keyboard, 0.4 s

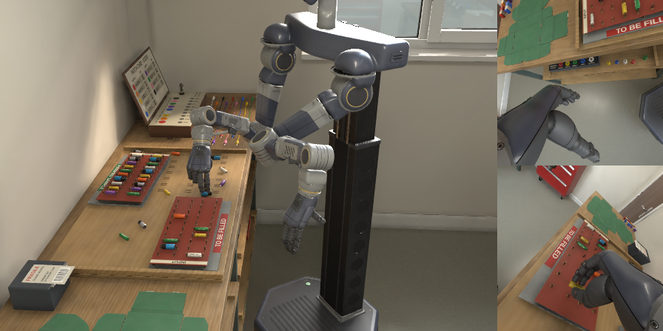R -151 864 1578, 0 100 1, -7 1 -100, 7, tips 15 35 124, 24 57 125, 6 58 125, -10 41 60, -21 40 54. L 149 831 1249, 37 91 20, 80 -42 43, 96, tips 15 12 123, 21 -106 124, 4 -106 125, -13 -107 122, -28 -104 102. Base. Camera 965, 0 44 90, 100 1 0

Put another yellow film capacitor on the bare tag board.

R> d9 f25 s22 x7
